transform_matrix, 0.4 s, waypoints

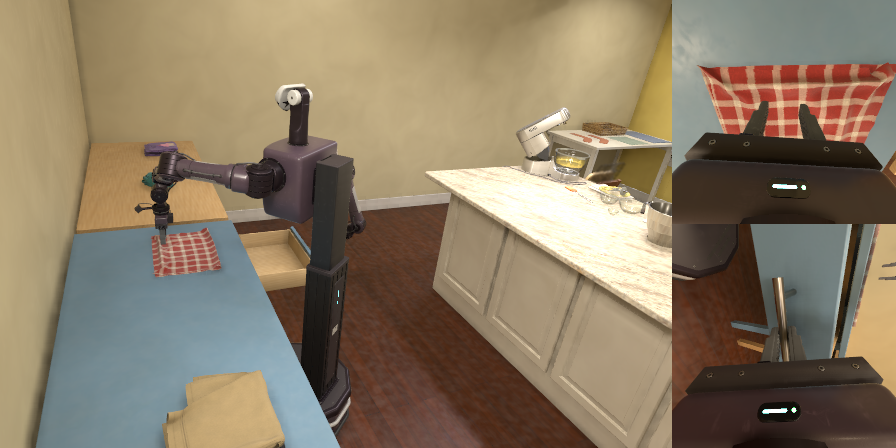R 153 -357 710, 56 66 -50, 32 38 87, 12. L 579 189 892, 0 0 -100, 68 -74 0, 44. Base. Camera -807 1471 1846, 38 -82 -42, -89 -45 8
right matrix: -0.762 0.323 0.561 0.153 0.648 0.376 0.662 -0.357 0.003 0.868 -0.496 0.710; gripper: 0.012
left matrix: 0.737 0.676 0.002 0.579 0.676 -0.737 0.001 0.189 0.002 0.001 -1.000 0.892; gripper: 0.044
base: 0.000 0.000 0.000

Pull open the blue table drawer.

right matrix: -0.761 0.325 0.561 0.146 0.649 0.380 0.660 -0.365 0.002 0.866 -0.500 0.712; gripper: 0.000
left matrix: 0.737 0.676 0.002 0.579 0.676 -0.737 0.000 0.190 0.002 0.001 -1.000 0.892
